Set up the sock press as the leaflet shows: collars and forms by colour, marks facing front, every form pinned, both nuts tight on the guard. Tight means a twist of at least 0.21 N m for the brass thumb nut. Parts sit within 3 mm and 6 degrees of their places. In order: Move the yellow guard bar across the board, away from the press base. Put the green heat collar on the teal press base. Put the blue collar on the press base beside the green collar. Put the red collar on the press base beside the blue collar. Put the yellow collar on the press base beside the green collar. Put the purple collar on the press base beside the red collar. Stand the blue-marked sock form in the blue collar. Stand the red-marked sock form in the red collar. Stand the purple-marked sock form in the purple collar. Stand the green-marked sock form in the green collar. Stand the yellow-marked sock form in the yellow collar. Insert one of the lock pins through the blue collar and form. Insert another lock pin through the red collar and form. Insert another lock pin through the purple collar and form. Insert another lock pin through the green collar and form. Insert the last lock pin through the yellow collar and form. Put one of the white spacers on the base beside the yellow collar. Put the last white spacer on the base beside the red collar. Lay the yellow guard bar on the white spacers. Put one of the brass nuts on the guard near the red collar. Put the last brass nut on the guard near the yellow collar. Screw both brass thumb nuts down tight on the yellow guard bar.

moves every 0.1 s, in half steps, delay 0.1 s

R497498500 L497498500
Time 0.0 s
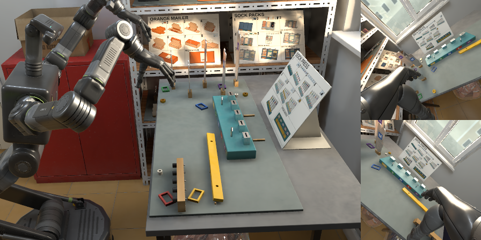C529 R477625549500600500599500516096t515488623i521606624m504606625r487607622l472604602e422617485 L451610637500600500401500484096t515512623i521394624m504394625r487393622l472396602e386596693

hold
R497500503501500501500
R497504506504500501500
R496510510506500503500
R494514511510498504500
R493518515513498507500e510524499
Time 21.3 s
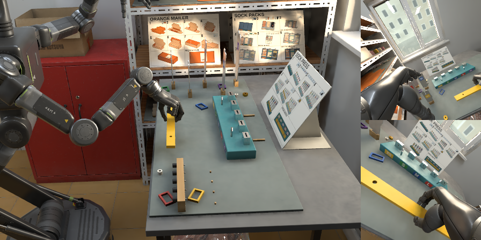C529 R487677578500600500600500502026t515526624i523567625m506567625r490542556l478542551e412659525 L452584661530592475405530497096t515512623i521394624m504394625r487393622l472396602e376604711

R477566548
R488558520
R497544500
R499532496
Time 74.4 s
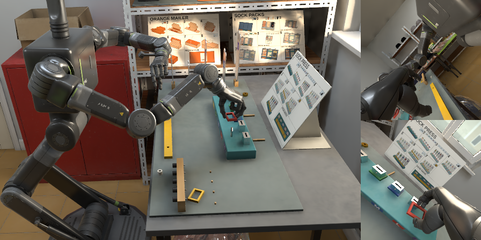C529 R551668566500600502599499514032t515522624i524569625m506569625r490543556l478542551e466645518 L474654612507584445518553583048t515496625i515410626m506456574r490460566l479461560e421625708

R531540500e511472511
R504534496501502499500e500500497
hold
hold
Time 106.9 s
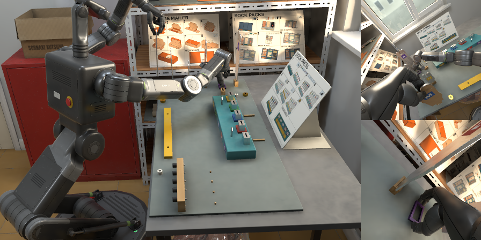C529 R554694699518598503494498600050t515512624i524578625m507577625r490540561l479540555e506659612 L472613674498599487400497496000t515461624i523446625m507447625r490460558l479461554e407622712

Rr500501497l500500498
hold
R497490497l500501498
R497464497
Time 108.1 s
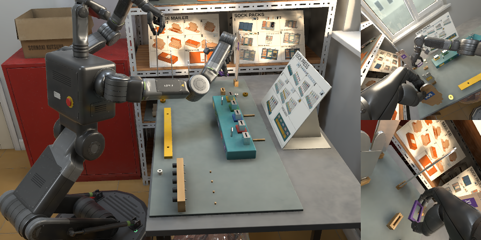C529 R554666680518598506477498597049t515513624i524578625m507575625r490542556l478542550e514652597 L472613674498599487400497496000t515461624i523446625m507447625r490460558l479461554e407622712

R495454460
hold
R497490494500498500500
hold
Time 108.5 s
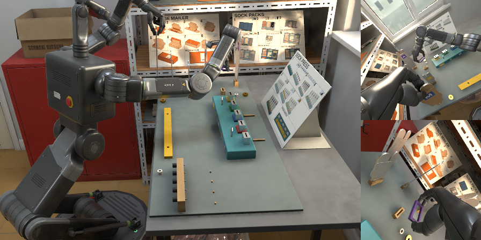C529 R553657671517598507469498595049t515513624i524578625m507575625r490542556l478542550e516648593 L472613674498599487400497496000t515461624i523446625m507447625r490460558l479461554e407622712

hold
hold
B499498494
B498495484
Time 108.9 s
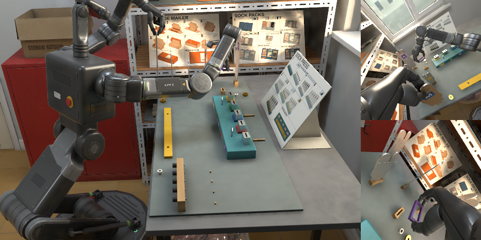C529 R553657672517598507469498595049t515513624i524578625m507575625r490542556l478542550e516648593 L472613674498599487400497496000t515461624i523446625m507447625r490460558l479461554e407622712

R499498496 B496491470
B494487459
B492483448
B491480439
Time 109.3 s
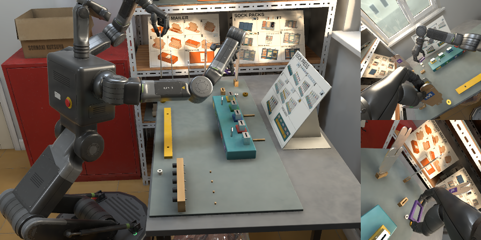C529 R559657656517598506476499597049t515513624i524578625m507575625r490542556l478542550e517648580 L479613665497599487400497503000t515461624i523446625m507447625r490460558l479461554e417622706

B490478431
Rt503519497i498488498r500501500 B489477425
B487475419
B487475418
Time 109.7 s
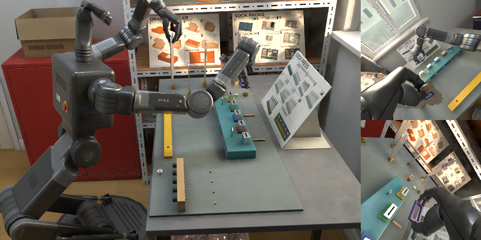C529 R571657613518598502495498600049t515513624i524578625m507575625r490542556l478542550e514648546 L493613637494599488403497522000t515461624i523446625m507447625r490460558l479461554e440622690

B487475418
B487475419
B488476423
B489478429
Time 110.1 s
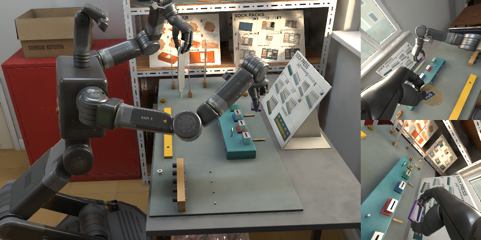C529 R572657558518598498518498598049t516513624i523578625m507575625r490543556l478542550e502648507 L502613600491599490410497544000t515461624i523446625m507447625r490460558l479461554e463622664

B491480436
B492483445
B494486456
B495490467
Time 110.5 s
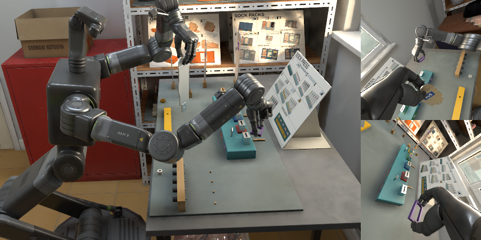C529 R564657516517598495536498593049t516513624i523578625m507575625r490543556l478542550e486648479 L503613570490599492420497560000t515461624i523446625m507447625r490460558l479461554e477622640

B497494479
Rt501519497
hold
hold
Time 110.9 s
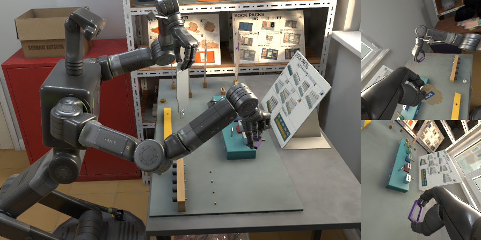C529 R559657501517598494542498591049t516513624i523578625m507575625r490543556l478542550e478648470 L502613559489599492425497566000t515461624i523446625m507447625r490460558l479461554e481622631

hold
hold
hold
hold
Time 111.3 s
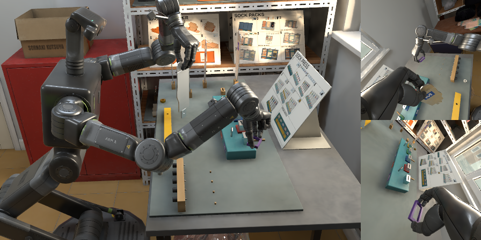C529 R559657502517598494542498591049t516513624i523578625m507575625r490543556l478542550e479648470 L502613560489599492424497565000t515461624i523446625m507447625r490460558l479461554e481622631

hold
R498504533500490500500
R498512566500480500500
R500520606500468500500
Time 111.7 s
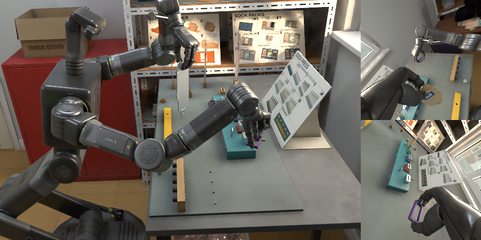C529 R559658503517598494541498591049t516513624i523578625m507575625r490543556l478542550e479648471 L502613560489599492424497565000t515461624i523446625m507447625r490460558l479461554e481622631

R501526627500462500500
R499528643500456500500t500519497i499488498
R499530643500456500500
R498530624501462499500
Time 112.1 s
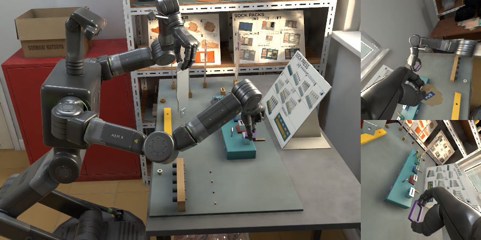C529 R560662522517598498522498598049t516513624i523578625m507575625r490543556l478542550e484648484 L502613560489599492424497565000t515461624i523446625m507447625r490460558l479461554e481622631

R499536599501470499500
R498542558501482499500
R497544525
R497532503
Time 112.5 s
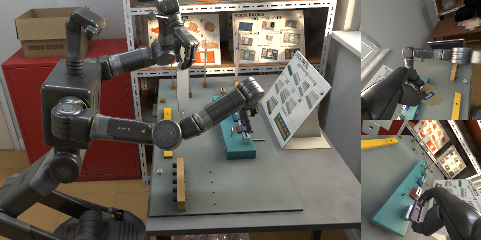C529 R560670545517598503497498600049t515513624i524578625m507575625r490543556l478542550e487648498 L502613560489599492424497565000t515461624i523446625m507447625r490460558l479461554e481622631

hold
hold
hold
hold
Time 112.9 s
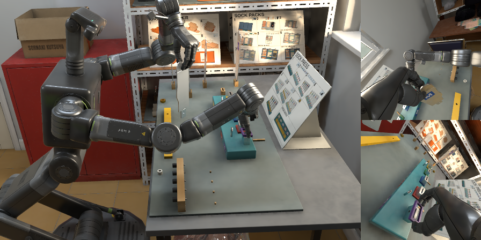C529 R560674545518598503497497600049t515513624i524578625m507575625r490543556l478542550e487650498 L502613560489599492424497565000t515461624i523446625m507447625r490460558l479461554e481622631

hold
Rt503519498m499493499
hold
hold
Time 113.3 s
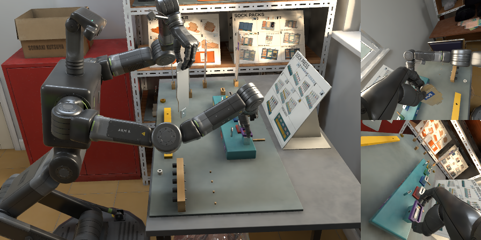C529 R560674545518598503497497600049t515513624i524578625m506575625r490543556l478542550e487650498 L502613560489599492424497565000t515461624i523446625m507447625r490460558l479461554e480622631

R496498496502500493500
R494500494504502487500
R493502493504502487500
R493500496504502490500
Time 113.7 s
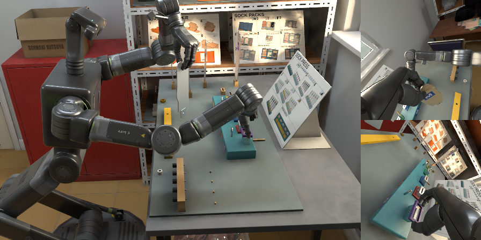C529 R560674545521598504497497600049t516513625i523578625m506575625r490543556l478542550e486653495 L502613560489599492424497565000t515461624i523446625m507447625r490460558l479461554e481622631

hold
hold
hold
hold
